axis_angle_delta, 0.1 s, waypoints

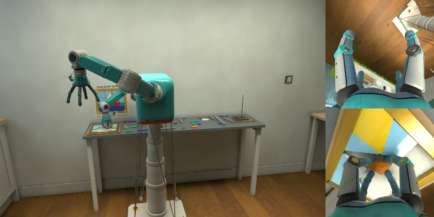R 403 -485 25, -4 -16 -99, 13 98 -16, 38, tips 0 -26 122, 25 0 123, 0 26 123, -28 0 123. L 389 428 485, 0 0 -100, 0 -100 0, 126, tips 0 73 123, 73 0 123, 0 -73 123, -73 0 123. Base. Camera 120 1600 738, -11 -96 -26, -99 12 -2

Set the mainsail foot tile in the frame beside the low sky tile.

right position: 0.1 0.1 0.4; rotation: -0.99 0.12 0.00 8.5; gripper: 3.9; thumb: 0.0 0.1 0.0; index: 0.2 0.0 0.0; middle: 0.0 0.1 0.0; ring: 0.1 0.0 0.0
left position: 0.0 0.0 0.0
base: 0.0 0.0 0.0
